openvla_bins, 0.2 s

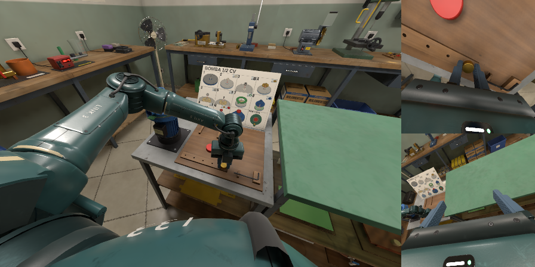R 535 68 -52, 26 -19 95, 92 36 -18, 110. L 95 130 550, 0 73 68, 100 6 -7, 25. Base. Head 20 42. Camera 498, 0 -74 -68

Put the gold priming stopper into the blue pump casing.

128 128 128 128 128 128 255 124 114 117 128 127 127 1 128 128 128 128 128
